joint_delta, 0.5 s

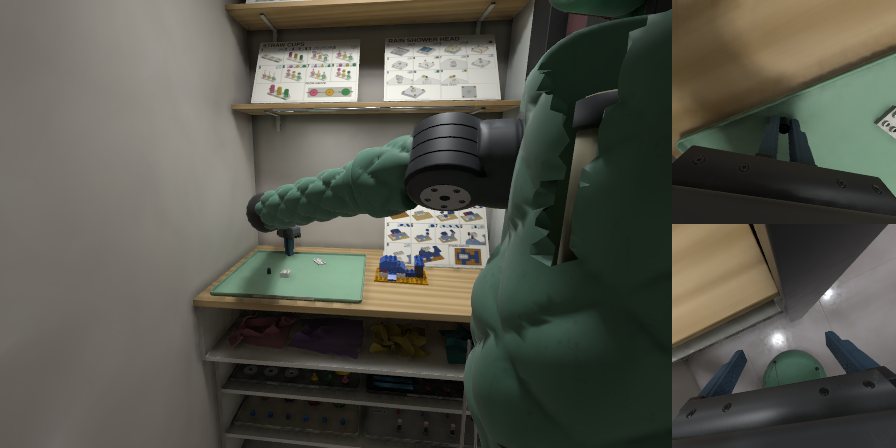R joints 60 39 -99 144 -146 98 -76, 423 -61 24, 34 0 -94, 0 -100 0, 110. L joints 52 64 -50 52 75 -83 -40, 766 894 22, 0 0 -100, -40 -92 0, 14. Torso joints 759. Base. Camera -505 241 472, 92 31 -22, 32 -95 0

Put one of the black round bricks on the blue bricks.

R500500500501500500500500 L504520508543502476524486 B500500500
